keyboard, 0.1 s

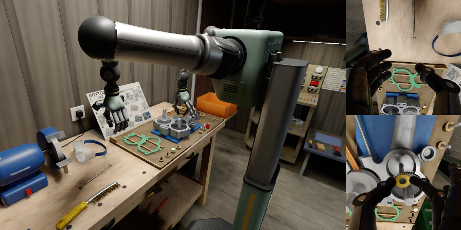R 76 481 1134, 4 100 -1, 93 -4 -38, 23, tips 0 -22 145, 23 84 143, 0 18 147, -23 82 143. L -236 400 761, 1 100 0, -79 1 61, 42, tips 0 31 144, 23 -30 146, 0 -29 146, -23 -29 146. Base. Camera 632, 2 40 92, 100 -4 0

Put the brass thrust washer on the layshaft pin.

R> f2 x15
